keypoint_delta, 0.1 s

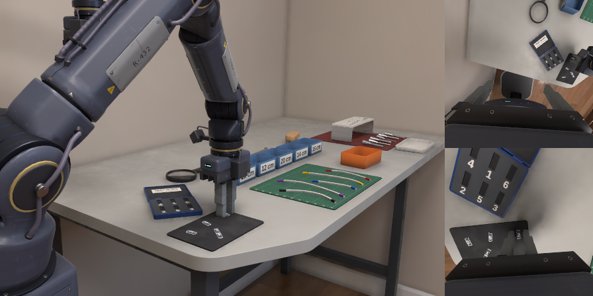R 10 342 888, 0 100 0, 63 0 78, 19. L -276 70 970, 0 100 0, 90 0 -44, 110. Camera 358, 0 23 97, 100 -1 0

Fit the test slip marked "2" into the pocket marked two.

R500500500507500509493500492 L500500500500500500500500500
